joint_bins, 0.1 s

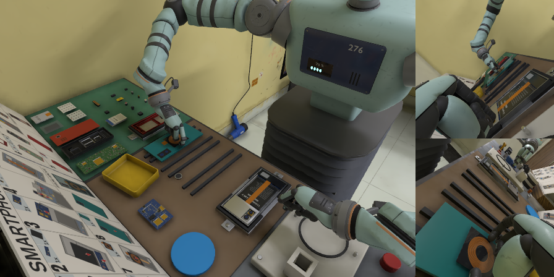R joints 35 88 -42 114 127 -54 -45, 417 -295 12, 0 0 -100, 21 98 0, 29, tips 13 12 91, 13 71 92, 5 37 56. L joints 37 51 -29 111 122 -63 -34, 441 89 62, -1 -47 -88, -7 88 -47, 0, tips 18 -37 67, 15 -41 104, 5 -37 62. Torso joints 163. Base. Camera 804 197 537, -56 -52 -64, -69 73 1

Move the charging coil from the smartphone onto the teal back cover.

128 128 128 128 128 128 128 45 128 128 128 128 128 128 128 128 128 128 128 128 128 128 128 128 0 128 128 128 128 128 128 128 128 128 128 128 128 128
